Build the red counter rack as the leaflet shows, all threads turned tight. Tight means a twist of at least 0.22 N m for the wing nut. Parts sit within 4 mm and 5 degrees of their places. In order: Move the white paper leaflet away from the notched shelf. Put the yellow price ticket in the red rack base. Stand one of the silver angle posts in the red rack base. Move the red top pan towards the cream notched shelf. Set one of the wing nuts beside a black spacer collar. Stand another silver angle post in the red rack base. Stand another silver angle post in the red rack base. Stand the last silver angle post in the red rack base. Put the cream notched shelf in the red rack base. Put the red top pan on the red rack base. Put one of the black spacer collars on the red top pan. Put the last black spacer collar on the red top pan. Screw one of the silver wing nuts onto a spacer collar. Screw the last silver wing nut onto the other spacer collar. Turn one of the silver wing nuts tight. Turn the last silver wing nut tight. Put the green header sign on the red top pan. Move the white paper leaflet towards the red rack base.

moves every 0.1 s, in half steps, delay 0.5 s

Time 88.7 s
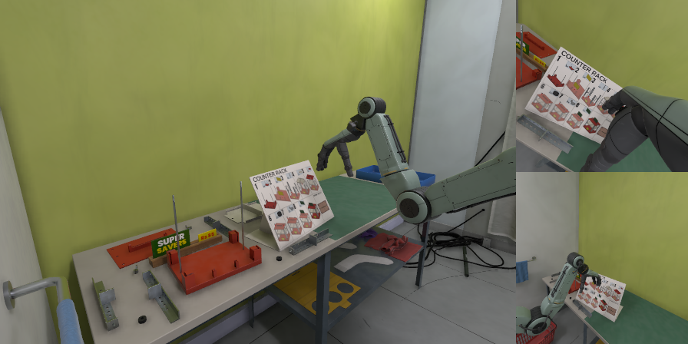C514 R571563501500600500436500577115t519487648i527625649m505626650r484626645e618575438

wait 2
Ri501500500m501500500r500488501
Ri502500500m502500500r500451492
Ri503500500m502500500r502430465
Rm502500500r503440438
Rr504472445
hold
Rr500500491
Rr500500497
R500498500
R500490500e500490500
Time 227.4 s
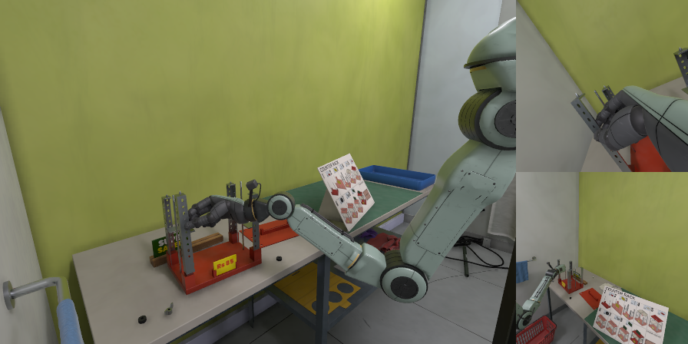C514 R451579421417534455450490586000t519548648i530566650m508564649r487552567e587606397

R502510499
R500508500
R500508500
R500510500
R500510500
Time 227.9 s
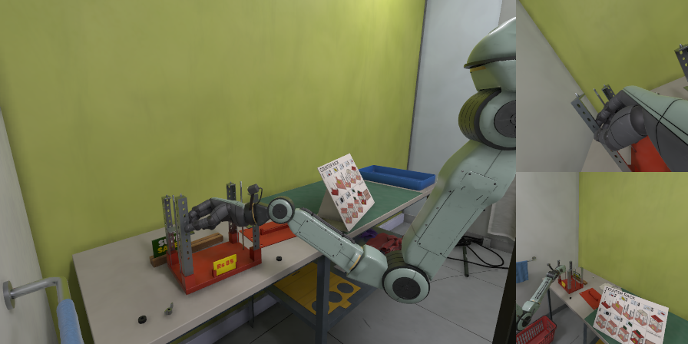C514 R451582421417532454448488585000t519548648i530566650m508564649r487552567e588606396

R500510500
R500510500
R500510500
R500508500t498514495m499492496
R502508499
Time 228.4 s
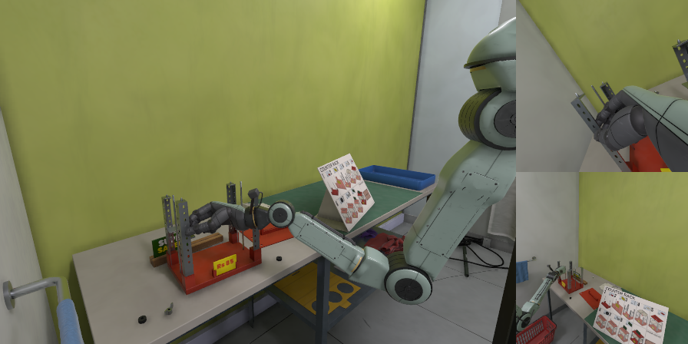C514 R451584421417532454448488585000t519548648i530566650m508564649r487552567e590607396

R502510499
R500512500
R500510500
R500510500
R500510500
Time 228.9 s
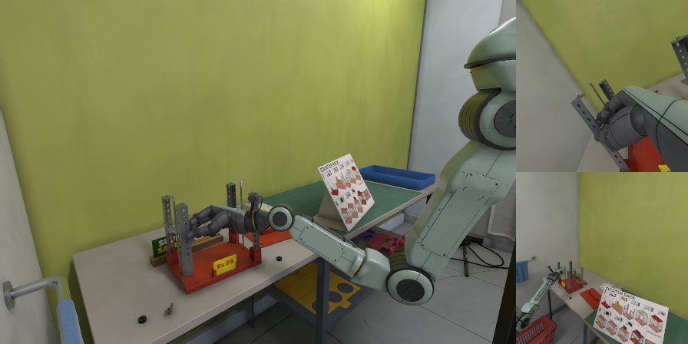C514 R450587421417532454449488585000t519548648i530566650m508564649r487552567e590607396

R500508500
R500504500
hold
hold
R500504500t499507498i500497499m500496498
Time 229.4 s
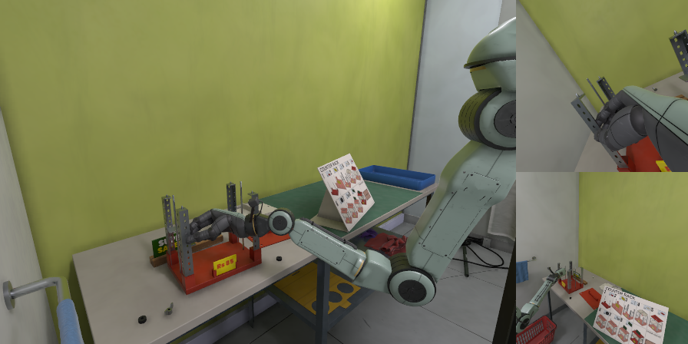C514 R451590421417532454448488585000t519548648i530566650m508564649r487552567e591607395

Rt499500500i500499500m500499500
Rt500499500i500501500m500501500
R500502500
R500498500t500500499i500501500m500501500
R503496501t500499500i500502500m500501500
R513494506t500495500i500505500m500506500r500500501
R524490513t500491500i500508500m500509500r500498506
R531480521501500497500t500489500i500510500m500512500
R532470522505502492500t500491500r500499506
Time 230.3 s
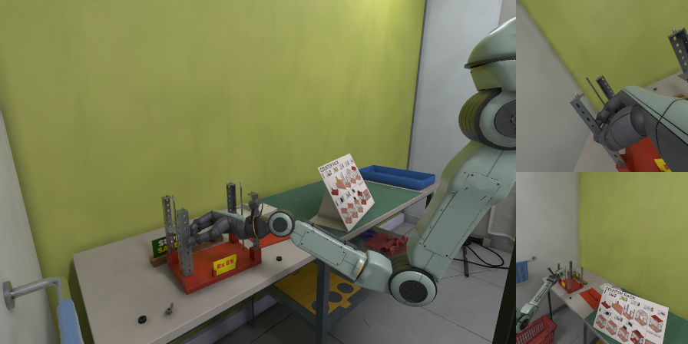C514 R451591421417532454448488585001t519546649i530567650m508565649r487552567e592607395

R526446519513506483500r500499506
R516422518519512474500r500499506
R504410514522520470500
R496410512521524469500r500499502
R490414506519524470500
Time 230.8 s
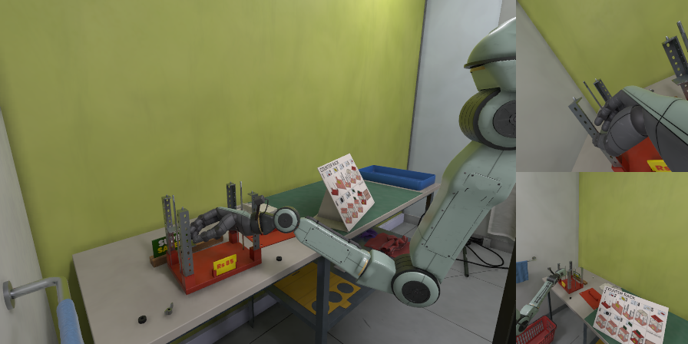C514 R455589424417533454449488585018t519538648i530575650m508575649r487550572e594608396

R485420502517524471500r500500501
R485432498513520476500
R486448497510516482500
R492470498505510490500
hold
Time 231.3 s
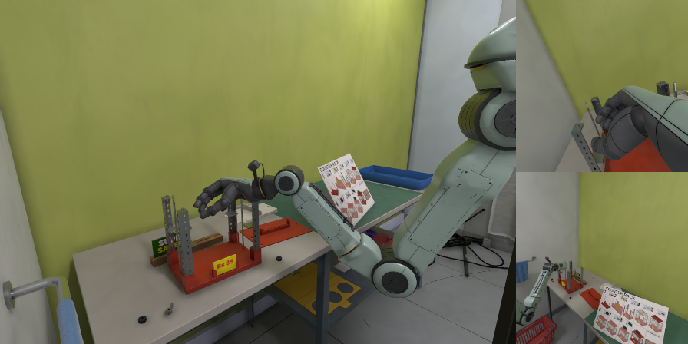C514 R459570429423557473458485589027t519533648i530579650m508579649r487549579e579602399

R500498500
hold
hold
B500500497
B500500491
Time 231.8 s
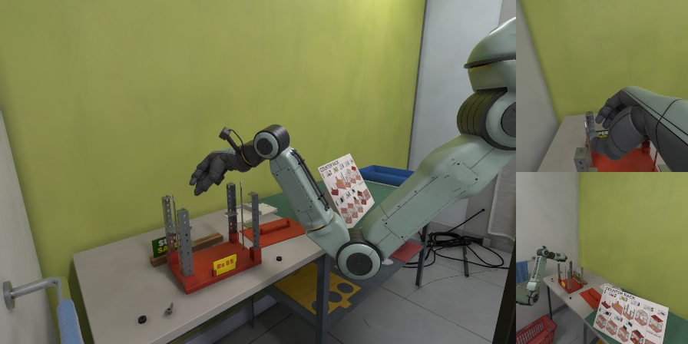C514 R457555430432573492470482594027t519533648i530579650m508579649r487549580e558590398

B500500483
B500500475
R500500504 B500500467
B500500461
B500500456
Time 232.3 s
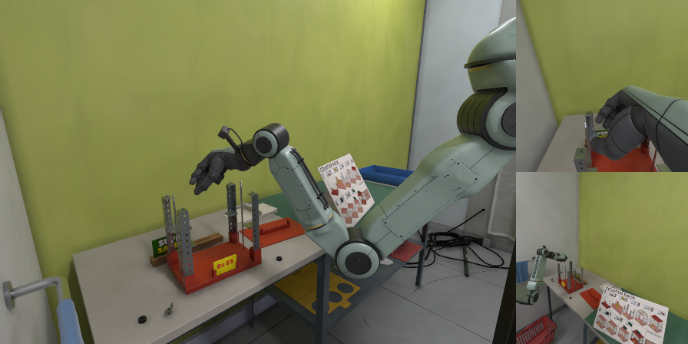C514 R457555431432573493471482594027t519533648i530579650m508579649r487549580e558590398

B500500450
B500500445
R501500501 B500500441
B500500438
B500500436
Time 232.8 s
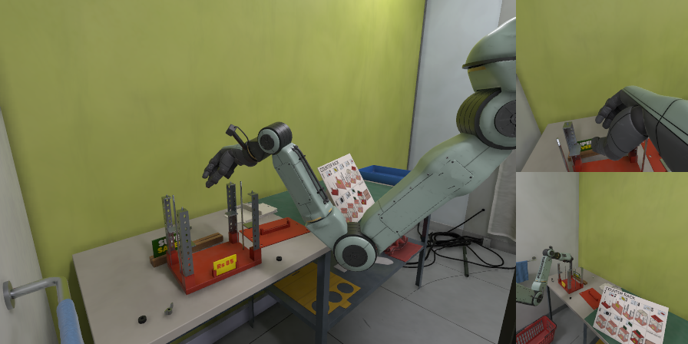C514 R463555450432573500481482596027t519533648i530579650m508579649r487549580e560590406

B500500435
B500500434
B500500434
B500500436
B500500438
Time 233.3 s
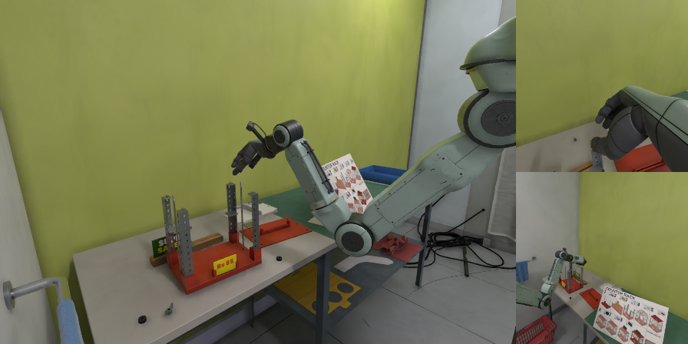C514 R482555487433573514502482598027t519533648i530579650m508579649r487549580e568590423

B500500441
B500500446
B500500451
B500500456
B500500461
